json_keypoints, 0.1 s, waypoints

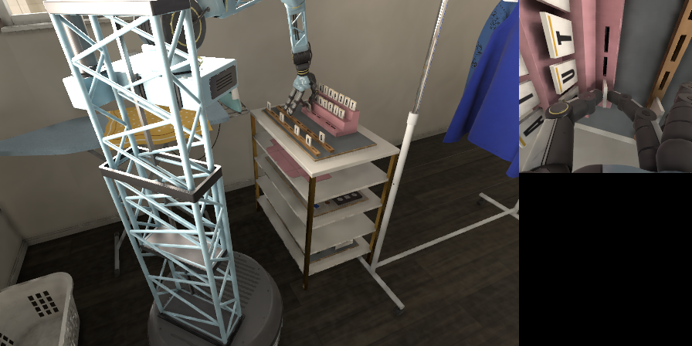R 906 -122 83, 24 -11 -97, -71 66 -25, 4, tips 0 -16 175, 30 122 159, 0 11 178, -30 122 160. Base. Camera -605 -570 709, 73 37 -57, 42 -90 -4
{"arm": {"points": [877.7, -108.8, 199.3, 914.6, -129.4, 86.4, 897.7, -113.9, 80.5], "thumb": [0.0, -15.9, 175.5], "index": [30.3, 122.1, 159.5], "middle": [0.0, 11.0, 178.3], "ring": [-30.3, 121.5, 159.9]}, "base": [0.0, 0.0, 0.000]}

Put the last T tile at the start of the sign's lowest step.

{"arm": {"points": [889.1, -103.8, 198.0, 918.2, -125.7, 83.2, 903.1, -111.7, 78.6], "thumb": [0.0, -15.4, 174.7], "index": [30.3, 122.8, 159.0], "middle": [0.0, 8.9, 178.3], "ring": [-30.3, 121.7, 159.8]}, "base": [0.0, 0.0, -0.001]}
